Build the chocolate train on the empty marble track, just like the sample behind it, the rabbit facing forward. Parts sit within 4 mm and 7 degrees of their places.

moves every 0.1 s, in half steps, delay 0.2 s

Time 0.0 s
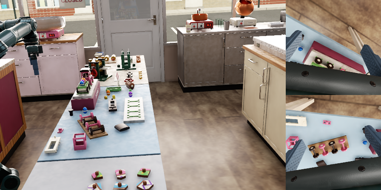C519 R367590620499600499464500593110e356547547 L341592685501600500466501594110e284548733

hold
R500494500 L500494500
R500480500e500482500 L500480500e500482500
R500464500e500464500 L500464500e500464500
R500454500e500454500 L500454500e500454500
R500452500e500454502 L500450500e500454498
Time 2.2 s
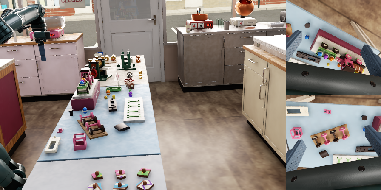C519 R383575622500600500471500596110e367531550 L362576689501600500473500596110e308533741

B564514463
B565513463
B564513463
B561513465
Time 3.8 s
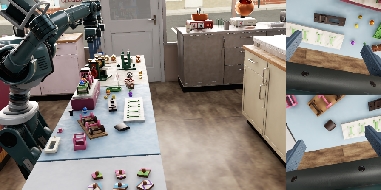C519 R438575622499600500496500600110e404531556 L434576691500600500498501600110e395533755

hold
R500508498500532498496
R502518496499564494500
R499528494499576492496e485488493
R499534492499578494496e485486495
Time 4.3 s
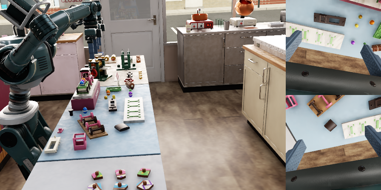C519 R438576622500600499512501599106e403531555 L434576691500600499498501600110e396533755

R497538490497576494500e488488499
R497542488495576494496e492490503 L500504498500502500496
R497546488496578496500e495490507 L497518486500514500500
R497546488496578496496 L491536473500528500496
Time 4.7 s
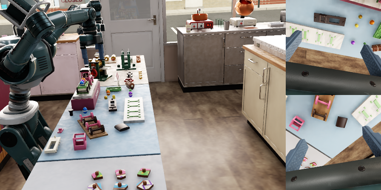C519 R438585619504600495570501572098e401528555 L434577691500600499498501600106e396533755

R497548488496576496500 L486556459500536500500
R497550488494576497496 L485568451500536500496
R495552486494578499500e506492519 L482576445500536500500e535516472
R495552486494576501496e506492519 L482580444500534500496e539516464
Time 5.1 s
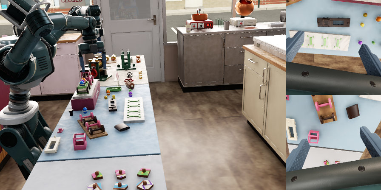C519 R437595617502599488598500522090e401527557 L432588683500600500522500598098e401536752

R493552489494576501500e512498517 L480582442500534500500e542522460
R493552489494578501496e523520506 L480584442500534500496e544526455
R493552489494578503500e526534495 L482582442500534500500e543528449
R493552489494576505500e525540489 L482582442500534500496e543532445
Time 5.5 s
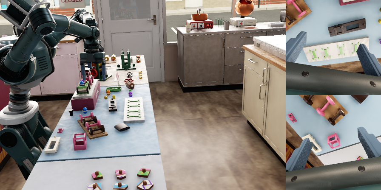C519 R436605614495599484596500472082e404527560 L428603672500600500543500590090e410541743

R493552491494576505500e526546483 L480582442500532500500e540534442
R493552491496576504500e522548480 L480582442498532500496e538538438
R493552491496576504500e515550474 L482582442498534500500e534542436
R493552493497578506500e512548475 L482582442500536500500
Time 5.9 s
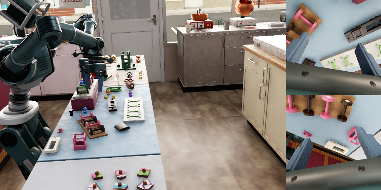C519 R434617612483598486565500424082e410537557 L423621660500600500564500576082e419548730

R493552493499578506500e507550471 L482580444500534500500
R493550493499576506500e501548468 L483576449500534498500
R495550494501576506500e496552464 L486562459500534498500
R496548496501576508500e490544463 L489546471498532500500
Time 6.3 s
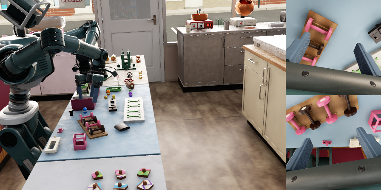C519 R432628610474596497513500401082e411548551 L419639647500600500582500557082e425558716

R496546496503576508500e486548463 L494526484498520500500
R498544498503576506500e480544460 L498510496500506500500
R500542498505576506500 L500500500
R500538498505578506500e470536461
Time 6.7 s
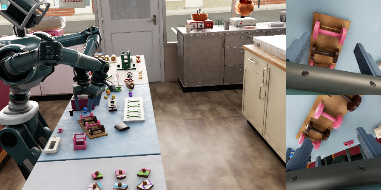C519 R431639610471595514457500410082e408558543 L417647642500600500591500541082e426562710

R502532498504576504500e466532461
R504524500504572504500
R502512502504544504500
R500504502502516502500
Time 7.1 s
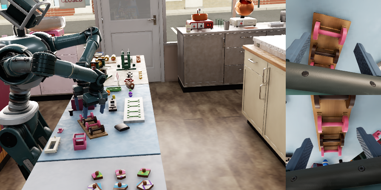C519 R432647609483593532412500453082e402564535 L417647642500600500591500541082e426562711

hold
hold
L495518492
L493540489498502500500
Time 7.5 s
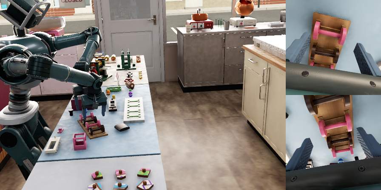C519 R432647610484593534409500459082e401565535 L417647642500600500591500541082e426562711

L493552491
L498552496500500502496
L500542500
L500530500500500500496
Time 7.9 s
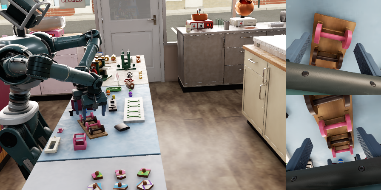C519 R432647609484593534409500459082e401564535 L416656640500600499591501540082e427569707

L498516500
L500504500500500498496
L500500500
L500500500500500500496
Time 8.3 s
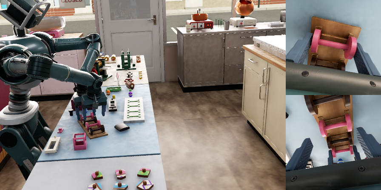C519 R432647609484593534409500459082e401564535 L416661640500600500591501541070e427571706

hold
L500500500500500500496
L500496500
L500474500500496500496
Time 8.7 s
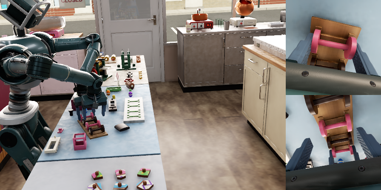C519 R432647609484593534409500459082e401564535 L416661640500600500591500541067e427571706

L504452504500488500500
L518454516500464500500
L533470531500438502500
L547484545500426500500
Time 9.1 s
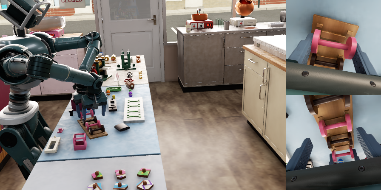C519 R432647609484593534409500459082e401564535 L417655641500600499588500547067e426567710

L558488554500424500500e494484555
L562490560500424500500
L567492564500424500500
L569496567500424500500
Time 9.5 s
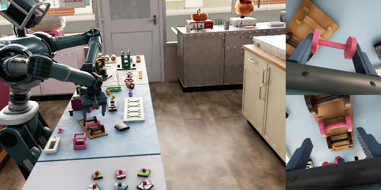C519 R432647609484593534409500459082e401564535 L428651651499600499551501586067e425564721

L569496567502424498500
L571498569502424498500
L571498567500424500500e488498537
L571500569500424500500e489500531
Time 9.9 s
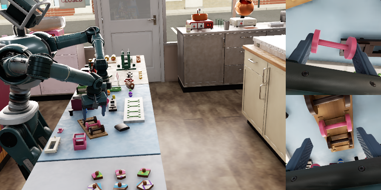C519 R432647609484593534409500459082e401564535 L443650665500600500495500600067e422564732

L571500567500424498500e490500525
L569502567500424498500
L569502565500424500500
L565506564502424500500
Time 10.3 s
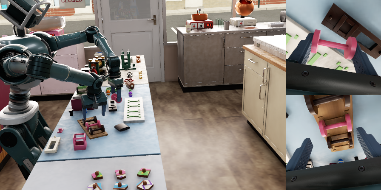C519 R432647609484593534409500459082e401564535 L460650682500600499436501577067e420564738

L562508560502424500500
L556510555500424500500
L549512547500428498500
L531520529502444498500
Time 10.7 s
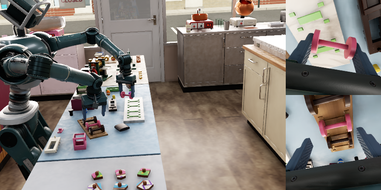C519 R432647609484593534409500459082e401564535 L474651695499600499404500529067e420568739

L515524513502462498500
L506516503500482500500
L502506502
L500500500500500500500
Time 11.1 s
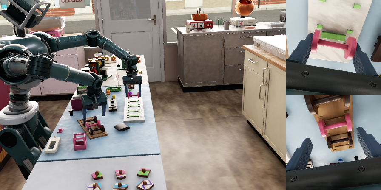C519 R432647609484593534409500459082e401564535 L479656699500600500400500498067e421571738

hold
hold
R494520503e504518502 L498502498
R489540507500498500500e508532503 L498504496
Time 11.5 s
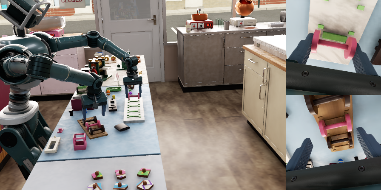C519 R432647609484593534409500459082e401564535 L479656699500600500400500498067e421571738

R487550513e513532507 L498508496500500502500
R489550515500500500496 L500512498
R491540515 L500514500
R495528511500500500496 L500512500
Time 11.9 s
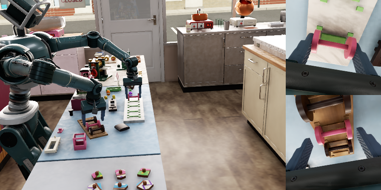C519 R429658612484593534409499458078e404571536 L478658699499600500400499498067e421572737

R496514504
R500504502500500500496
R500500500
R500500500500500500496
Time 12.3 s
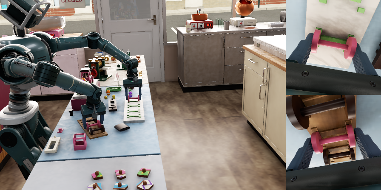C519 R429661613484593534409499458070e406572538 L478659699499600500400499498067e422573737

hold
R500500500500500500496
L500500502500500500511
R500500500500500500496
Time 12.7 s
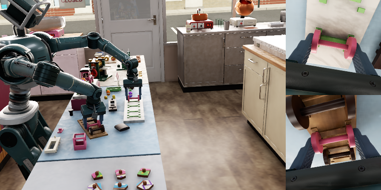C519 R429661613484593534409499458067e406572538 L478659699499600500400499498068e422573737

L500500500
hold
R500494500 L500496500
R500468502 L500474500e498480502
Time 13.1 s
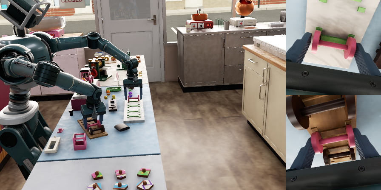C519 R429661613484593534409499458067e406572538 L478659699499600500400499498078e422573737

R505444510 L500452500e493466509
R526440538500506498500 L496454498e493468509
R549452567500512500500 L494470499498500500496
R563468586500514500500 L488482499494498501500
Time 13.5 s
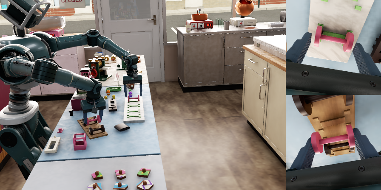C519 R431651617485593534408500460067e406568538 L478651699499600500400499498078e421568738

R565480590500514500500 L476488498490498499496
R566486592500516500500 L447490491482496498500
R566490592500516500500 L422494488474494499496
R565494590502516498500 L408502487468494499500
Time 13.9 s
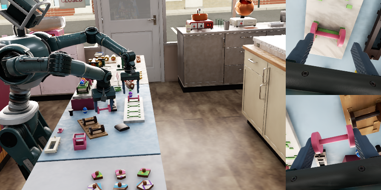C519 R445646636488593535405499470067e419566555 L472648698500600492400500496070e417565746

R565498590502516498500 L406506487468494497496
R565502590500516498500 L416510486472494497500
R567504590500516500500 L431514489476496498500e451512551
R567508588500514500500e518520601 L455512494484498500500
